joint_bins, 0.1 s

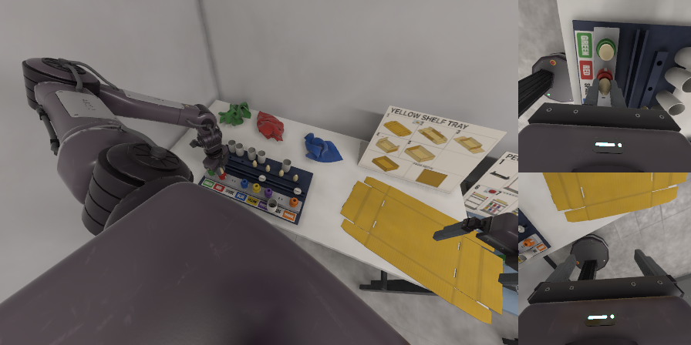R joints -46 134 49 112 -73 24 149, 452 -238 1140, 0 0 -100, 0 -100 0, 110. L joints 43 95 -81 108 -53 -8 -151, 294 473 895, 0 0 -100, 95 31 0, 20. Torso joints 844. Base. Head 44 57. Camera 105 50 1542, 39 38 -84, 69 -72 0

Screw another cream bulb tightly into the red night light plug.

128 128 128 128 128 128 128 255 128 128 128 128 128 128 128 77 128 128 128 128 128 128
